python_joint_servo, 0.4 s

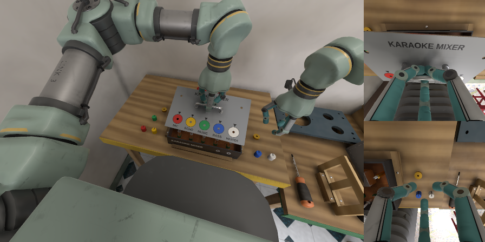R joints 116 45 -115 112 -103 93 -27, 458 -235 107, 0 0 -100, -49 -87 0, 38, tips 0 -27 147, 24 14 147, -24 14 147. L joints 106 16 -91 102 -109 110 -9, 437 10 161, 0 1 -100, 50 -87 -1, 0, tips 0 7 146, 5 -2 146, -6 -3 145. Torso joints 266. Base. Camera 99 17 494, 59 16 -79, 25 -97 0
right.servo_j([2.019, 0.790, -2.016, 1.949, -1.805, 1.619, -0.475])
right.gripper.move(0.038)
right.move_thumb(0.000, -0.027, 0.147)
right.move_index(0.024, 0.014, 0.147)
right.move_middle(-0.024, 0.014, 0.147)
left.servo_j([1.858, 0.271, -1.591, 1.785, -1.910, 1.916, -0.153])
left.gripper.move(0.000)
left.move_thumb(0.000, 0.007, 0.146)
left.move_index(0.005, -0.002, 0.146)
left.move_middle(-0.006, -0.003, 0.145)
torso.move(0.266)
base.move(0.000, 0.000, 0.000)

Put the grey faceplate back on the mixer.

right.servo_j([2.019, 0.789, -2.015, 1.951, -1.805, 1.619, -0.473])
right.move_index(0.023, 0.014, 0.147)
right.move_middle(-0.023, 0.014, 0.147)
left.servo_j([1.859, 0.257, -1.587, 1.774, -1.909, 1.915, -0.149])
left.gripper.move(0.010)
left.move_thumb(0.000, -0.009, 0.136)
left.move_index(-0.015, 0.008, 0.131)
left.move_middle(0.013, 0.007, 0.131)
